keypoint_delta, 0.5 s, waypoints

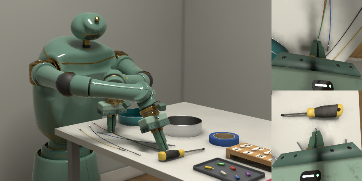R 98 509 1549, 35 87 -33, -70 1 -72, 4. L -104 511 1799, -7 99 11, -85 0 -52, 4. Camera 524, 0 19 98, 100 1 0

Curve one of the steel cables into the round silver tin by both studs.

R501432520471503473471502488 L516431525503499500493499497
